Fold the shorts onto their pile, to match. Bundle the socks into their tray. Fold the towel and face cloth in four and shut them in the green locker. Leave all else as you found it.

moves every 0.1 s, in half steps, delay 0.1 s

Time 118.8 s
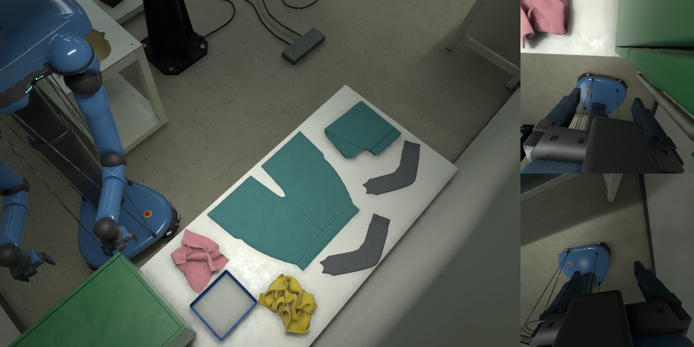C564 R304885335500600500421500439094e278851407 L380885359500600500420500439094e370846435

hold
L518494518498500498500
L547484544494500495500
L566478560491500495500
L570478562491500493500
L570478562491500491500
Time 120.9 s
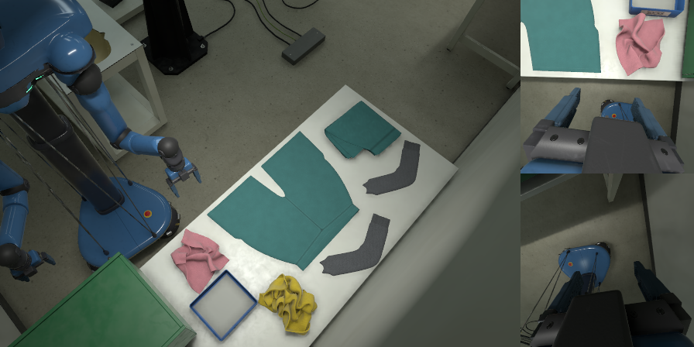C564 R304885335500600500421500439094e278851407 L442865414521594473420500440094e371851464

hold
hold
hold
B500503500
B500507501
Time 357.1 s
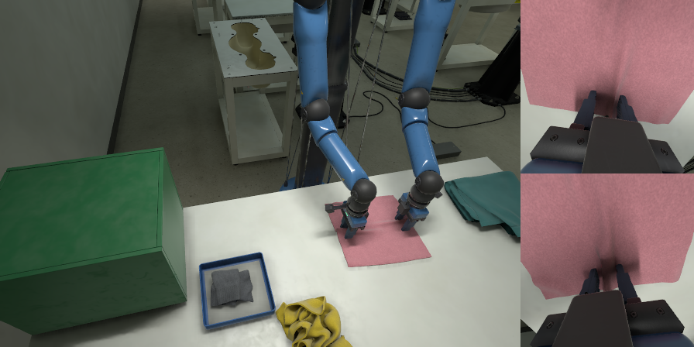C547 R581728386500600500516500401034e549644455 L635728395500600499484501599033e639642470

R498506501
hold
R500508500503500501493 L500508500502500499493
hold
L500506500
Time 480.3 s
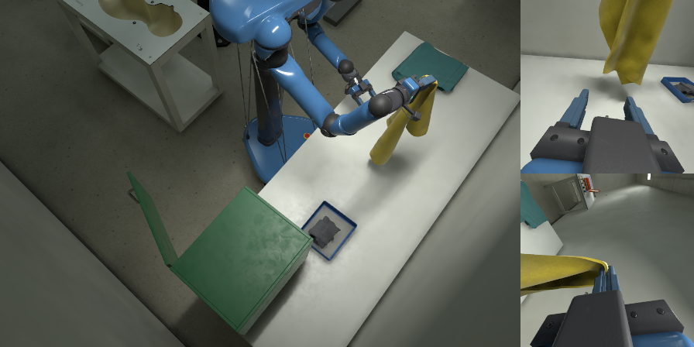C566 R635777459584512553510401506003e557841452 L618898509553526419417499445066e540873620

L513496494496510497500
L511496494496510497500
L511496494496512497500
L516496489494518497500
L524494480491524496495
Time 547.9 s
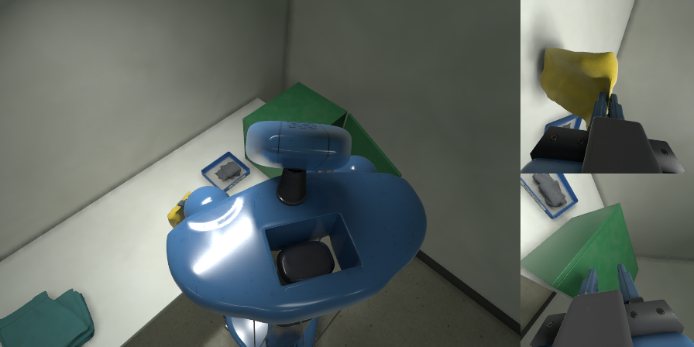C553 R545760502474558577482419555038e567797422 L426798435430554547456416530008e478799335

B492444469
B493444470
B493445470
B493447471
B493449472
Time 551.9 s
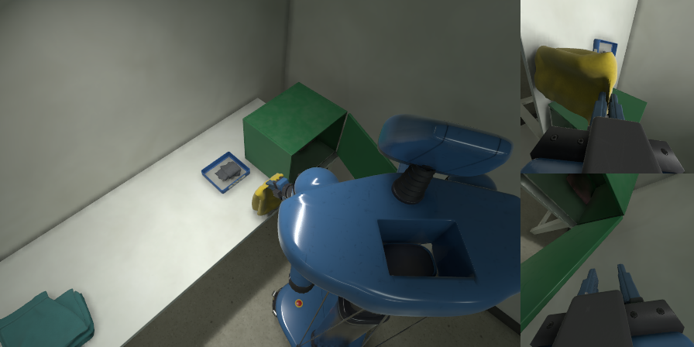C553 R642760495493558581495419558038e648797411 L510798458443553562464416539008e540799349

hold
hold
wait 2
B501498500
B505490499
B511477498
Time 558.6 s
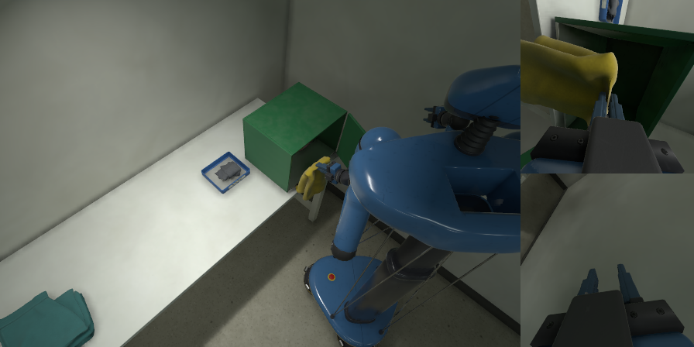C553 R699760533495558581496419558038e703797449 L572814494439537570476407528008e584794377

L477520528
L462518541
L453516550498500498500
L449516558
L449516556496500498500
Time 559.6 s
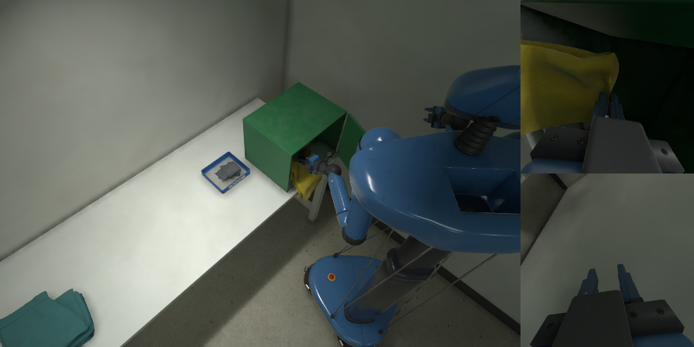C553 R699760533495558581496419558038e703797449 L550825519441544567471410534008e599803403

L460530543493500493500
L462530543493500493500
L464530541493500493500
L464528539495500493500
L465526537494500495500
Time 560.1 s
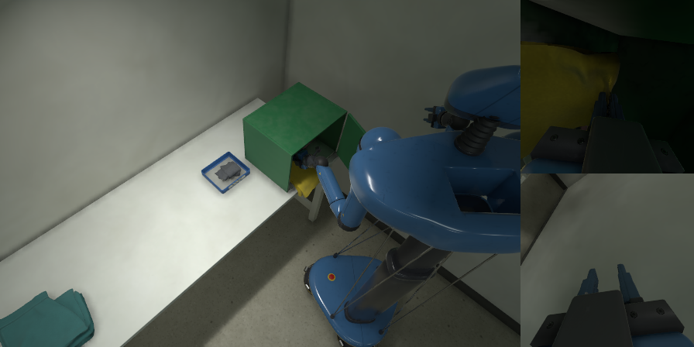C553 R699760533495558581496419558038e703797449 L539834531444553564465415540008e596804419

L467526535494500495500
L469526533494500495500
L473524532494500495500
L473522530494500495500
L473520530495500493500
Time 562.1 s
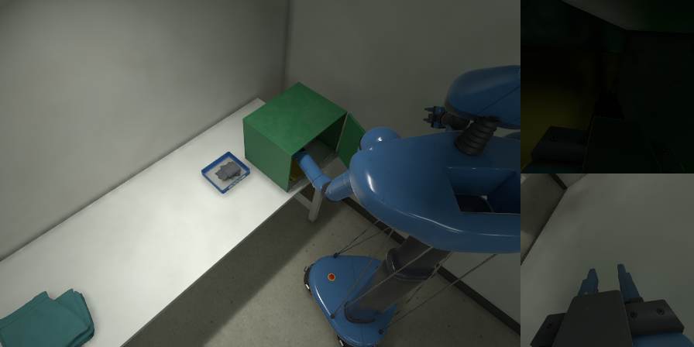C553 R699760533495558581496419558038e703797449 L517848553449564557458423548008e581797449

hold
hold
L500498498502500500500
hold
hold
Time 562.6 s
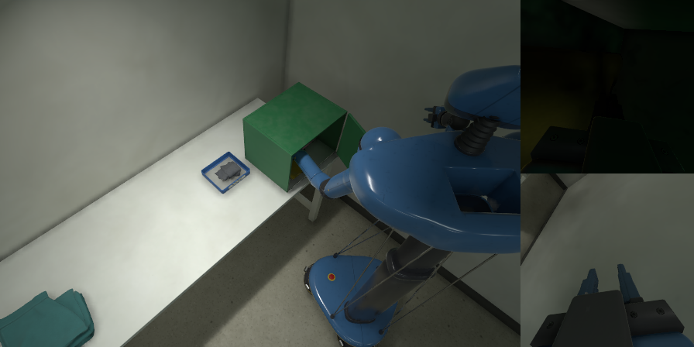C553 R699760533495558581496419558038e703797449 L516848554449563558458423547008e581797449

L500500500500500500514
L500498502500500500528
L496496504500500502500
L491494509502500502500
L487492513504500502500
L482490517506500505500
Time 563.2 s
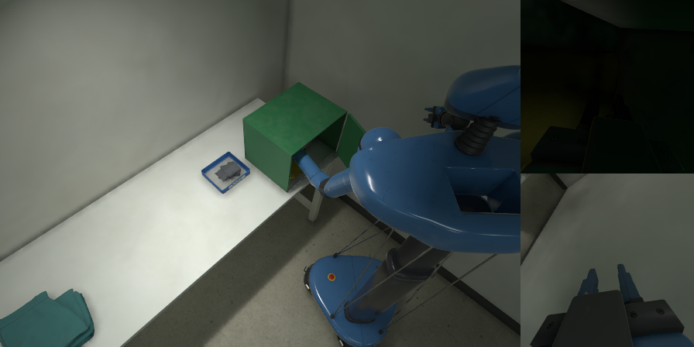C553 R699760533495558581496419558038e703797449 L514846556448561559459421546036e580796451

L480490520507500507500
L480484522509500509500
L491470509511500509500
L507458495511500509500
L522460482509500509500
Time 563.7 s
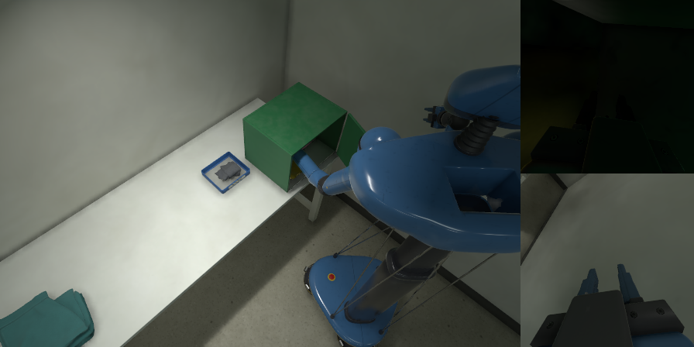C553 R699760533495558581496419558038e703797449 L511840559443552564466415539036e580796451

L533466473507500507507
L545472466506500505500
L557476463504500504518
L562482459
L562486459500500500518
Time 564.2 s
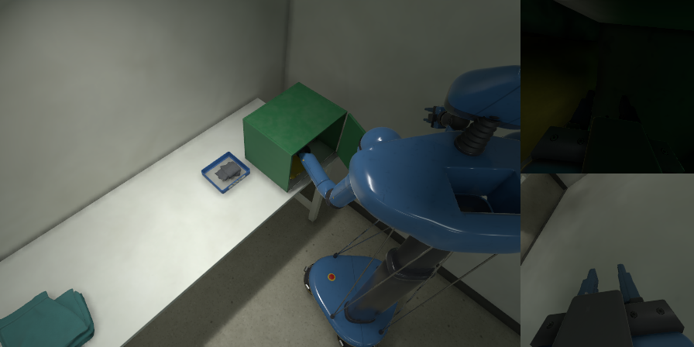C553 R699760533495558581496419558038e703797449 L526832549441547566469412535061e589801437

L560490459498500498500
L558492461498500498508
L553494465498500498500
L549496468498500498507
L545498470498500498500
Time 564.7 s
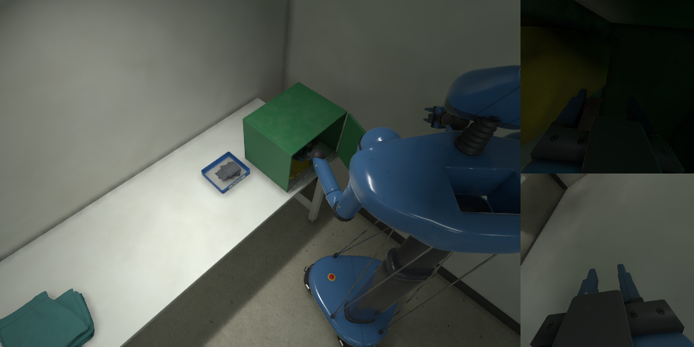C553 R699760533495558581496419558038e703797449 L541830539442549565468413537080e595804424

L538498475
L521500486498500500500
hold
L500500500
hold
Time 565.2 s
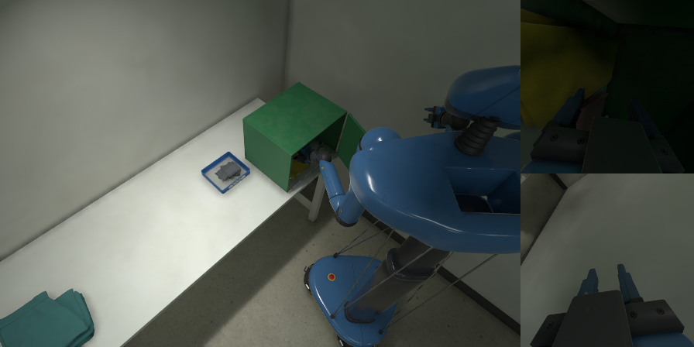C553 R699760533495558581496419558038e703797449 L545830536442550565467413538080e596804420

L502500498500500500505
L519498486502502500500
L539496471502506500500
L550494462502510502500
L554490459504512502500
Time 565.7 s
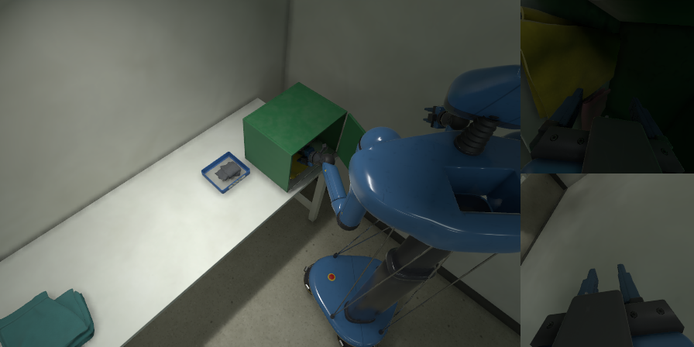C553 R699760533495558581496419558038e703797449 L554830529446548569470412538085e597804412

L560488455504512502500
L564486453504514502500
L568482456504518502500
L570478456506524503500
L570472458506528501500
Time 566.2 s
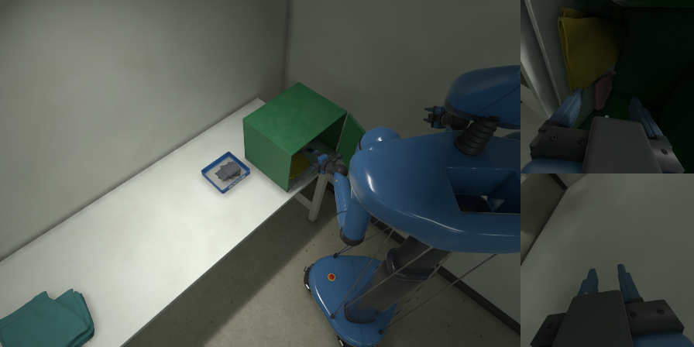C553 R699760533495558581496419558038e703797449 L573825517458544579479410539085e596801392

L570466460504528500500
L563462465504526502500
L557464471504524502500
L552464476502522500500
L544468482502520500500
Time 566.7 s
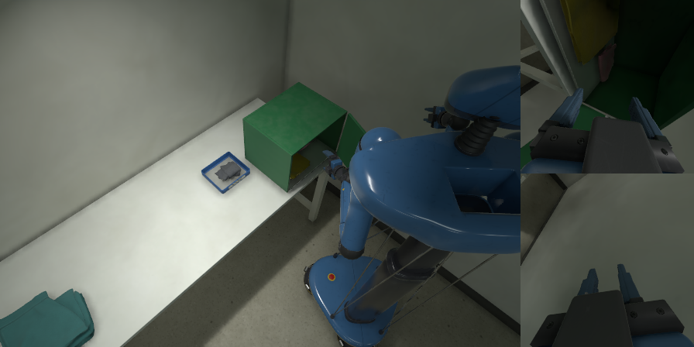C553 R699760533495558581496419558038e703797449 L589814508476542588489409540085e590795378

L525480488502512500500
hold
hold
hold
R503518490497500508503 L496502500
R508536483492502517500 L490502497500498500500
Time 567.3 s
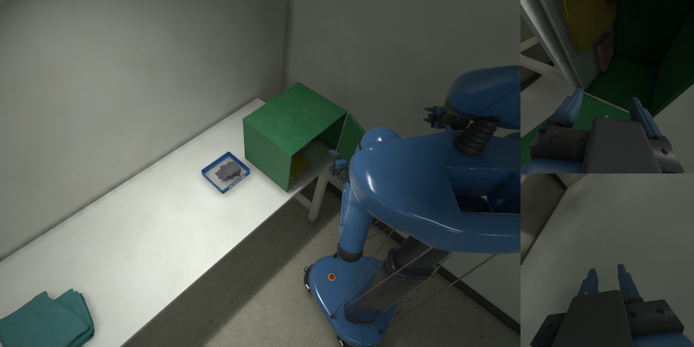C553 R699760532494558581497419558038e704797447 L591813507479541589490409540085e590794376

R510542479492502519500 L486502495
R510544477492502521500 L486500495498498500500
R510548475490502523500 L486500495498496500500
R510550475490502523500 L486502497
R508552475490502525500 L482504496500496500500
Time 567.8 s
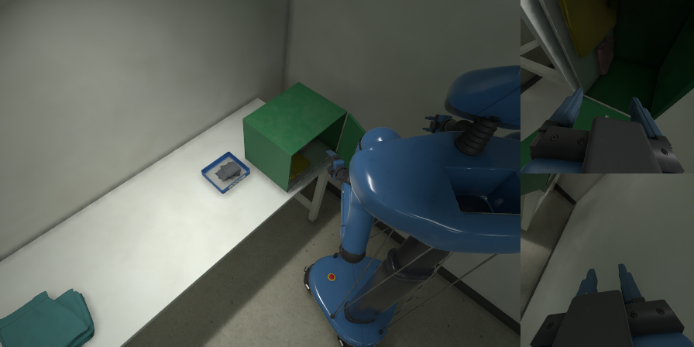C553 R702773526483563576514425565041e707801434 L587813506477542588489409540085e592793375

R508554473488502527500 L482502494498496500500
R511558471487502529500 L483502492498496500500
R513560471487502529500 L481502492500496500500
R513560469487502531500 L480502494500496500500
R511562469487502533500 L478504494498496500500
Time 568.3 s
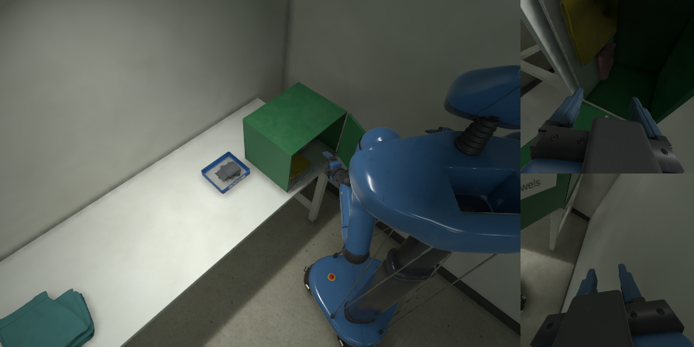C553 R705789518467565569534440572041e706804419 L582814504474542587487409541085e596793374

R511562471487502533500 L478504494498496500500
R511560471485502531500 L480502494498496500500
R511556471485502531500 L480502494498496500500
R508556473487502529500 L478502494500494500500
R508552475487502529500 L480502494500496500500
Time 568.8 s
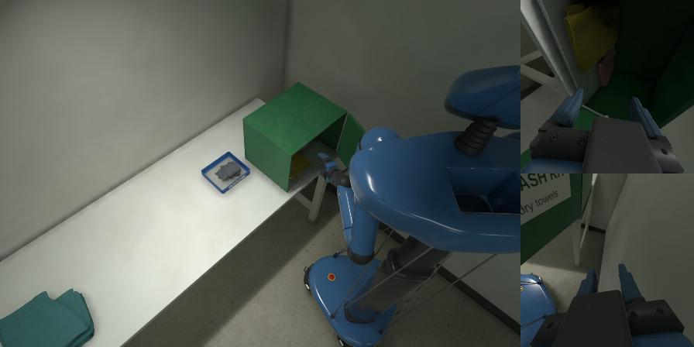C553 R708807509447559561552466578041e703804410 L576815503471544585485410541085e600793373

R508548475488502527500 L482502494498496500500
R508544479490502525500 L484502497
R508540481490502523500 L484502497500496500500
R508538481490502521500 L484502495
R506534482490502521500 L486502495498498500500
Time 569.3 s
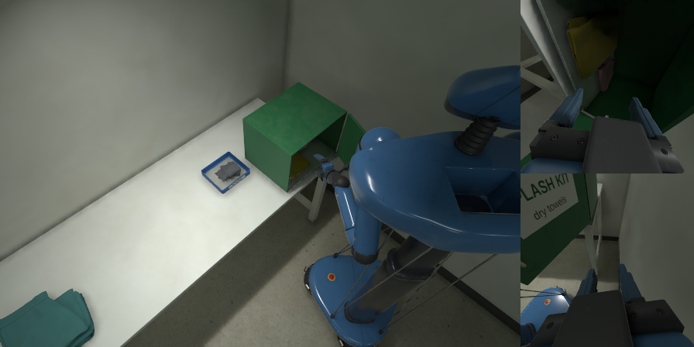C553 R710819503435551557559488579041e700804408 L572816501468545584484410542085e604792373

R505532484490502521500 L486502497498498500500
R505528486492500517500 L488502497500498500500
R503516492495500510500 L494502497500498500500
L498500500
R500500500
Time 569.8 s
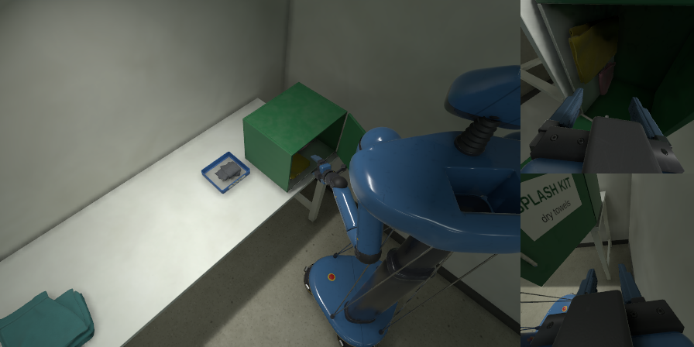C553 R711825501429545554561500579041e700804408 L569817501467545583483411542085e606793374

hold
B500500501
B497498507
B493495518
B489491530
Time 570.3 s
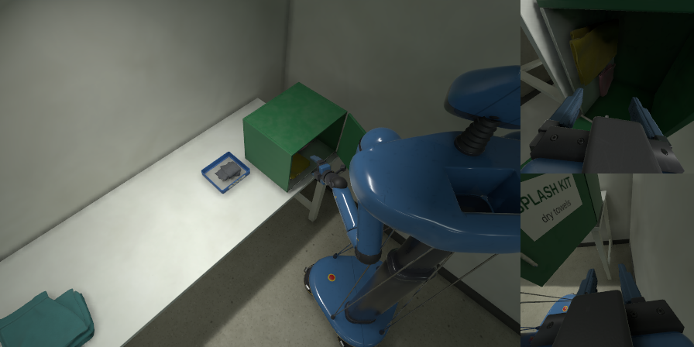C553 R709825501428546552559500581041e701804408 L567817498465546582482411542085e608793372

B485487542
B482483553
B479480561
L502498498 B477478568
B476477572
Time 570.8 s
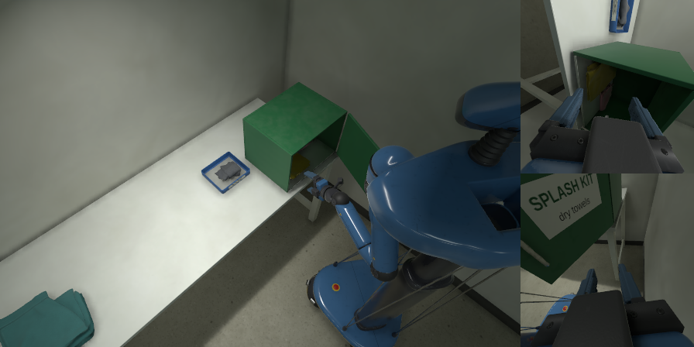C553 R695825501419545536540500591041e707804408 L557816467448545573474411537085e623793353

B475477574
B475477573
B476478570
B478479566
B481482558
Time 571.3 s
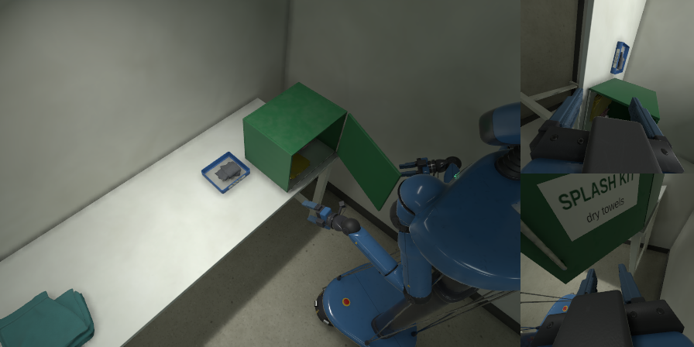C553 R678825496412545513514500599041e714804411 L554816426431545556465411528085e648793334

B484485549
B487488538
B491492526
B495496514
hold
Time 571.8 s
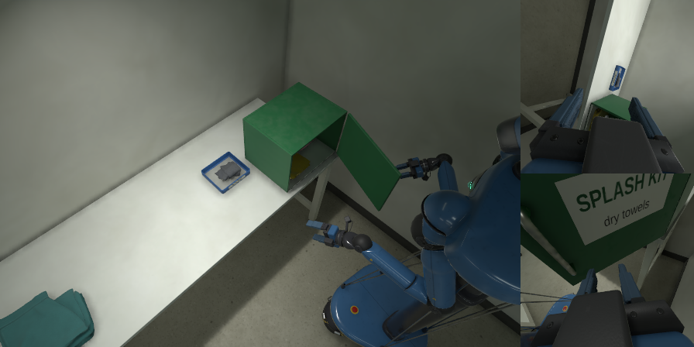C553 R670825492411545501501500600041e717804412 L557816407424545546461411524085e662793328

hold
hold
hold
hold
R502498496500498500497
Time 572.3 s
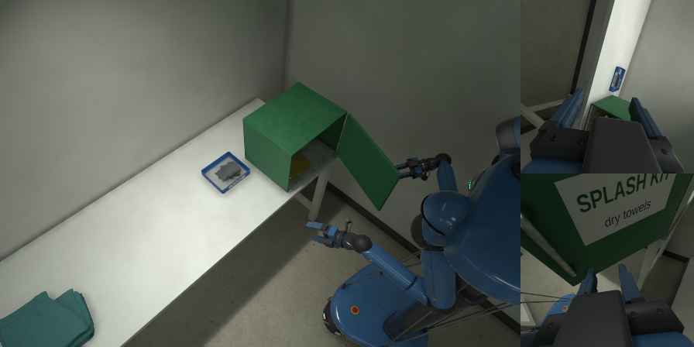C553 R670825493411545501501500600041e717804412 L556816408424545546461411524085e662793328

R502492482500494502500
R503488468500488504500
R502486458499484506500
R498486456499482506500
R492486453499480506500
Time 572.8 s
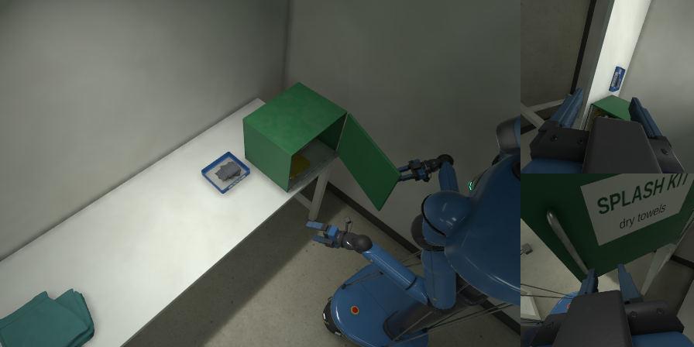C553 R670822484410542491490500600038e717804410 L556816408424545546461411524085e662793328

R486488455497478508500
R481492460497478508500
R475496466499480506500
R470500473500488504500
R468502481500492502500
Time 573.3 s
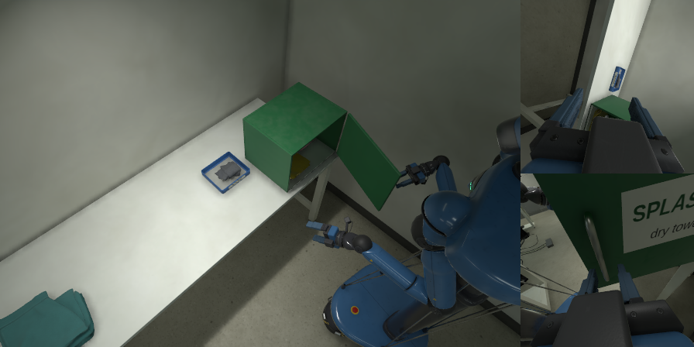C553 R664820474411537475473500596038e717803409 L556816408424545546461411524085e662793328

R469502487
R471504491500496502500
R482504494
hold
hold
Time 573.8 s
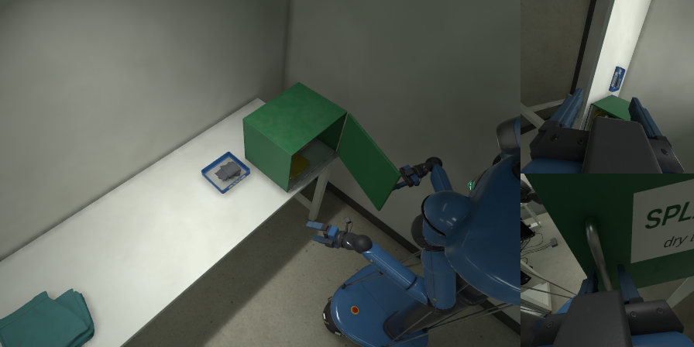C553 R659821471411536472470500595038e718803408 L556816408424545546461411524085e662793328

hold
R498498502500500500494
R498498502498502498500
hold
R500500500500500500494
R500500500500500500494
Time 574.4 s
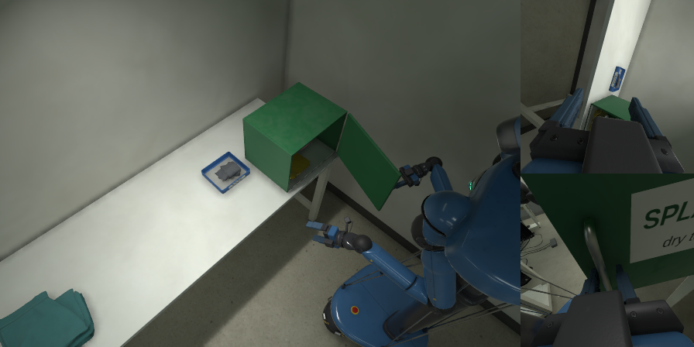C553 R658821472411537472471501596028e718803408 L556816408424545546461411524085e662793328

R500500500500500500494
R500500500500500500494
R500498500500500500494
R500498500500500500494
R498498504500500500494
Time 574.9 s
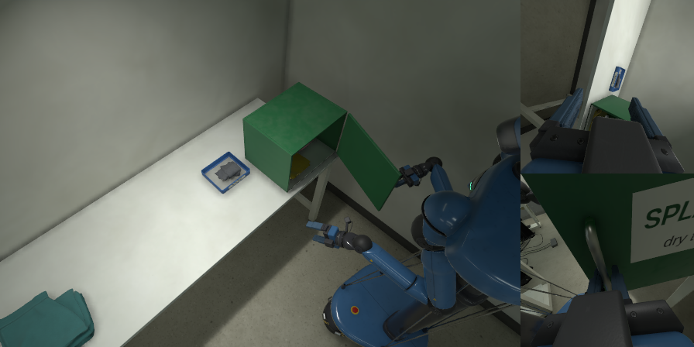C553 R658821471411537472470500595015e718803408 L557816408424545547461411524085e662793328

R497500506500500500495
R497500508500502500496
R497500508500502500500
R500500504500502500496
R502500502
R500500500500500500500
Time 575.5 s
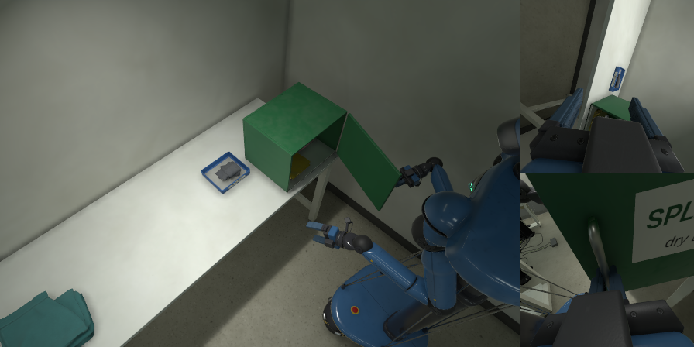C553 R659821471411536472470500595012e718803408 L556816408424545546461411524085e662793328

R498500500
R490500497
R483500492500502500500
R473500488500504500500
R463500485500504500500
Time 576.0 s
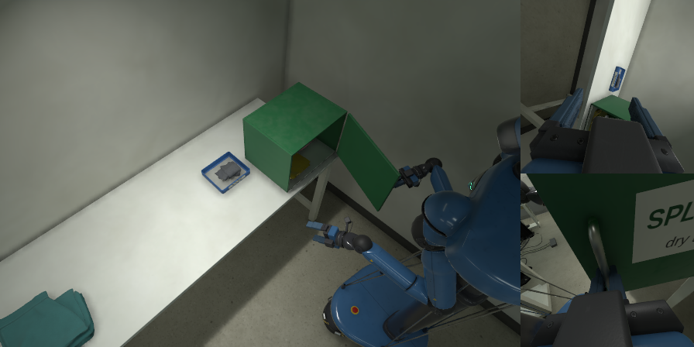C553 R656821470411536474471500596012e719803405 L556816408424545546461411524085e662793328

R453500482500506500500
R447500481500508502500
R441500483500510502500
R437500482500512500500
R433500486500514500500
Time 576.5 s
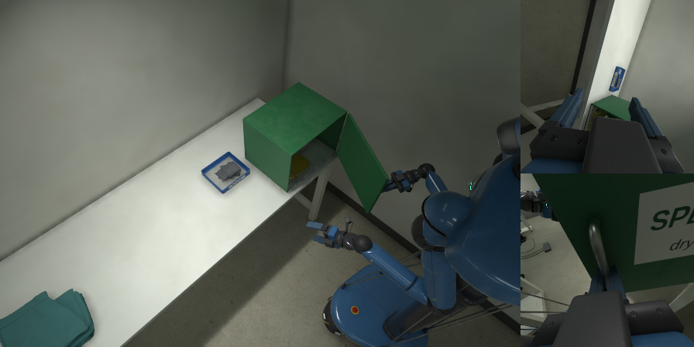C553 R640821464408536482481500598012e725802401 L556816408424545546461411524085e662793328

R429500488500514500500
R426500492500514500500
R424500493500512500500
R424500497500512500500
R424500499500512500500
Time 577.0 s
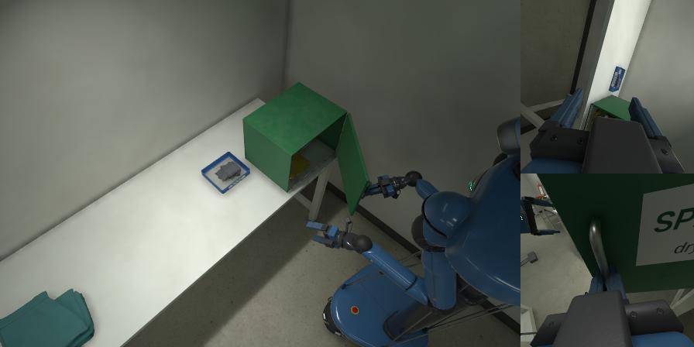C553 R621821461407536493493500600012e729802406 L556816407424545546461411524085e662793328

R425502503500512500500
R425502507500512500500
R425502511500512500500
R425502513502512500500
R424502517502512500500
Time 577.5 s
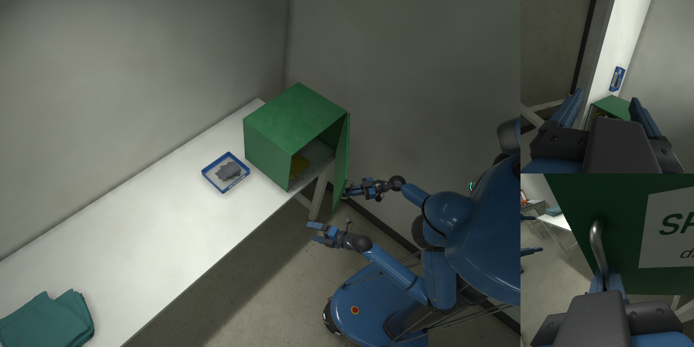C553 R598821462407536506506500600012e720804416 L556816407424545546461411524085e662793328

R426502520500510500500
R430502524500508498500
R434502524500508498500
R437502527502508500500
R441500527502506500500
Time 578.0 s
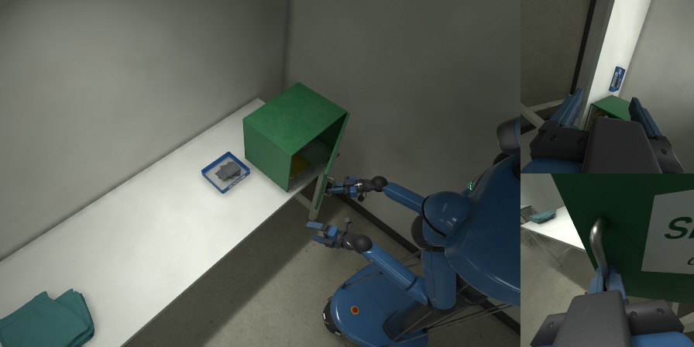C553 R580821467408536513514500599012e704803424 L556816408424545546461411524085e662793328

R447502527500506498500
R451502528500506498500
R456502526502506498500
R460502525502506498500
R464500525502504498500
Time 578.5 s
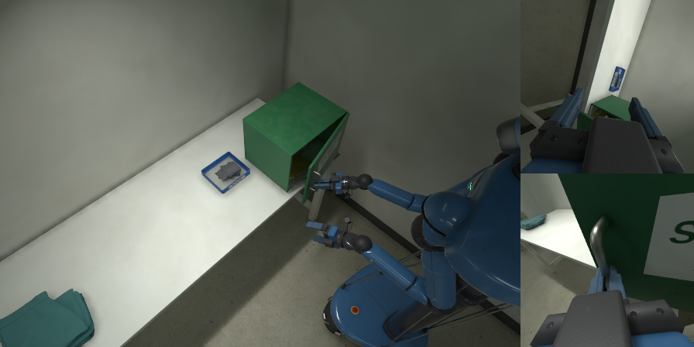C553 R565821474409536519521500598012e691799430 L556816408424545546461411524085e662793328

R468502523500504498500
R472500522502504498500
R476500520502504498500
R478500518
R480500516502502498500
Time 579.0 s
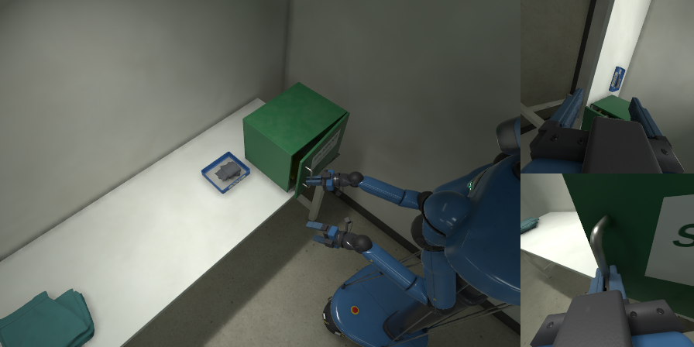C553 R557821479409536522524500597012e683796434 L556816408424545546461411524085e662793328

R489500511
R497500506
hold
hold
R500500502
R498500504
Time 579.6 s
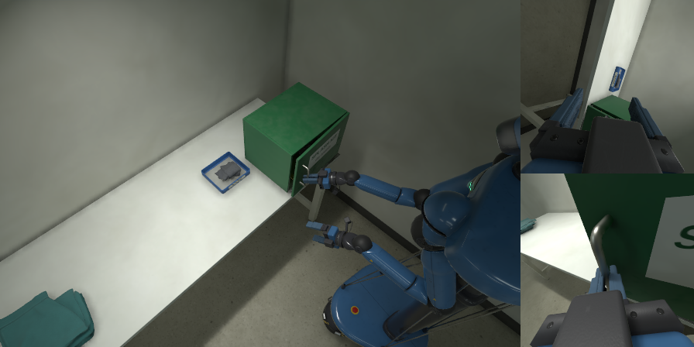C553 R555821481409536523524500597012e681795435 L556816408424545546461411524085e662793328

R495500506
R493500507
R493500507
R495502508
R495502508
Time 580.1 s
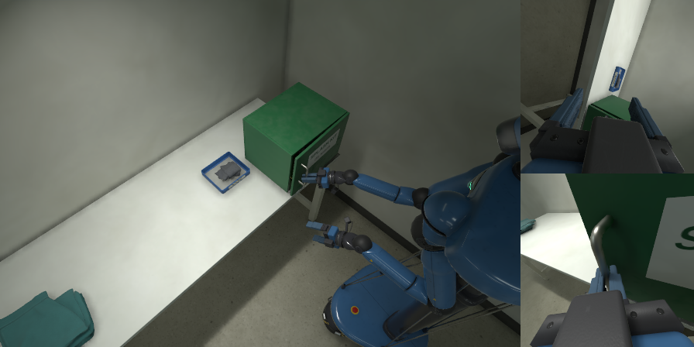C553 R553821482409536523525500597012e679793436 L556816408424545546461411524085e662793328

R495502508
R495502506
R495502506500500498500
R495502506
R495502506
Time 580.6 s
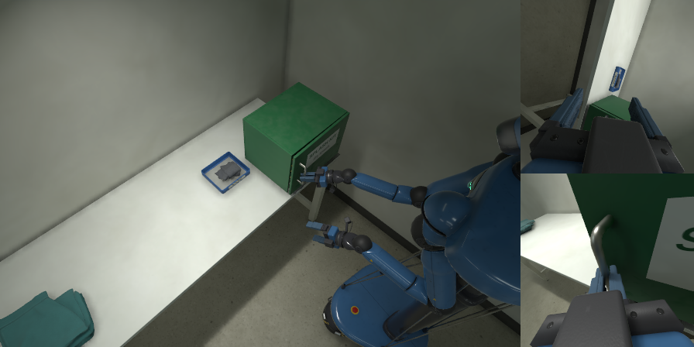C553 R551821484409536523525500597012e676792437 L556816408424545546461411524085e662793328

R498502504
R500502502
R498502504
hold
R495502506
